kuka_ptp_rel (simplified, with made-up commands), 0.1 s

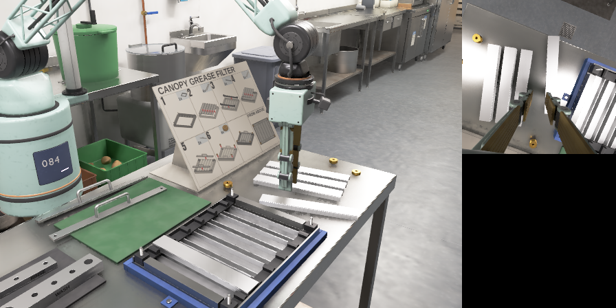R joints -13 49 86 0 45 0, 894 205 931, 0 0 -100, 23 -97 0, 36. Torso joints 153. Base. Camera 1356 -640 1422, -56 73 -41, 79 61 0

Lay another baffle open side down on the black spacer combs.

PTP_REL {A1 0.47, A2 0.76, A3 -1.90, A4 -0.05, A5 1.15, A6 -1.89}
